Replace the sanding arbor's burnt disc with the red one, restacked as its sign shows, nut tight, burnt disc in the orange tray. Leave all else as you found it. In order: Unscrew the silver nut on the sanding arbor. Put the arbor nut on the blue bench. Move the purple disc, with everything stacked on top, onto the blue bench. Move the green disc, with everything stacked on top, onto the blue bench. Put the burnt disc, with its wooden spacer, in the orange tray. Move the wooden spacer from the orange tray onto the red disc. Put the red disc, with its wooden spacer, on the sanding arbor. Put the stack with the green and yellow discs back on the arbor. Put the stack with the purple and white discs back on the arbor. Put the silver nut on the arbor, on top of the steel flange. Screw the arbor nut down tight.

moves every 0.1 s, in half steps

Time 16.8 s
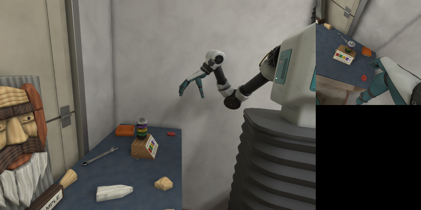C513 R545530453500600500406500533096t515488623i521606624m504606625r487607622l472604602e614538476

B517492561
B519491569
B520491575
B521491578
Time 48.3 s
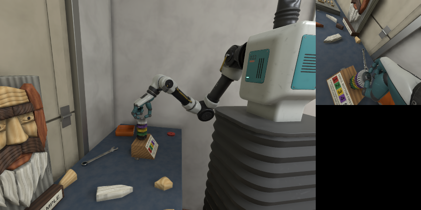C513 R481562440500600500405500469013t517527606i518567608m507544573r490541563l478540557e570554463

R503498496500602500500r500500502l501500502
R504498498499604498500r500500502
R504498498499606498500
R504498498499612498500l500500501
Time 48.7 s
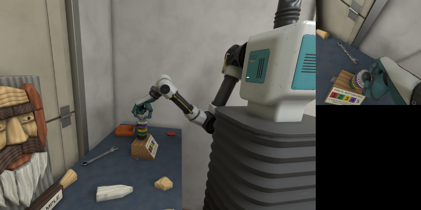C513 R482562440499600497408500540012t517528606i518567608m507544574r490541565l479540559e569561433

R504498495500616500500
R504498494498620501500
R503498492497622504500
R501498493498620505500
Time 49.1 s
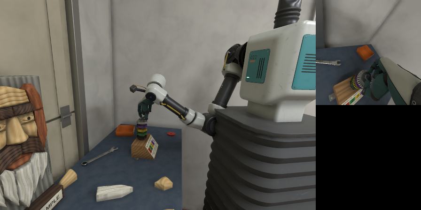C513 R482563439495600497466501594012t517528606i518567608m507544574r490541566l478539559e562557414

R502496495500584504500
R503496496501540502500
hold
R503496496
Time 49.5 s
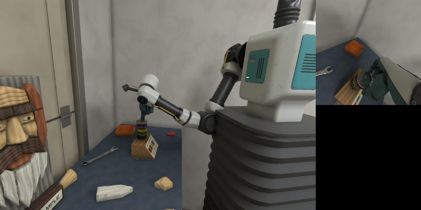C513 R482563439493600499493500600012t517528606i518567608m507544574r490541566l478539559e557554411

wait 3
R501498497
hold
R501498497
hold
hold
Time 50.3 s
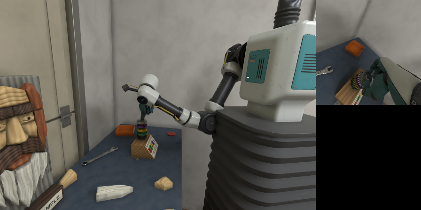C513 R482563439493600499492500600012t517528606i518567608m507544574r490541566l478539559e556554411

R502496499500496500500t501503500i500496499
R502496499500490500500t500505500i500495499
R502496499499478498500i500495500
R502496499501464497500t500503500i500495500
